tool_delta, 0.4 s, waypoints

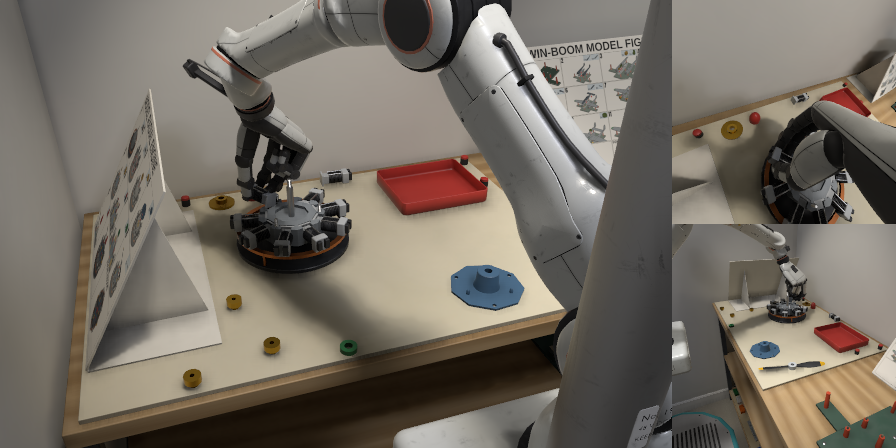R -160 529 1009, -28 96 -4, 59 21 78, 19, tips 21 47 176, 33 87 177, 9 87 177, -14 61 79, -31 59 72. Base. Camera 628, -1 52 86, 100 2 0

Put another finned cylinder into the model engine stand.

R499506498500500499485t502523492i498487495m500491496r500499500l501500500 B500500500
